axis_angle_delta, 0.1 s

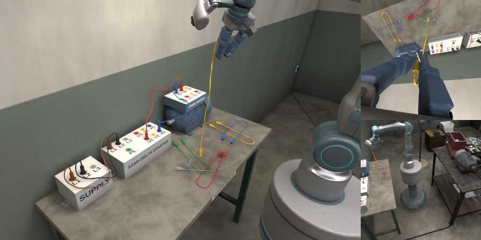R 410 176 498, 35 -1 -94, 21 97 6, 11. Base. Camera -196 765 731, 70 -50 -52, -56 -83 4

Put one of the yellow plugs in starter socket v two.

position: 1.7 -3.7 -1.2; rotation: -0.84 -0.49 -0.25 0.5; gripper: 0.0
